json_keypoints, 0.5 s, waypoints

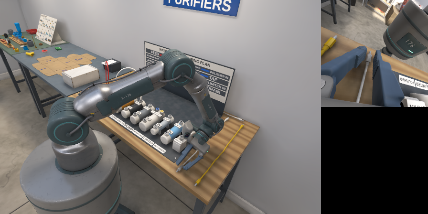R 407 -167 27, -85 -14 -51, -28 94 21, 22. Base. Camera 14 -581 727, 45 68 -57, 85 -53 4
{"arm": {"points": [509.0, -150.5, 87.4, 412.6, -186.3, 22.2, 401.1, -147.3, 31.1]}, "base": [0.0, 0.0, 0.000]}

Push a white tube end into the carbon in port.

{"arm": {"points": [508.0, -149.3, 75.2, 409.2, -176.2, 11.7, 403.4, -157.3, 15.9]}, "base": [0.1, 0.0, 0.000]}
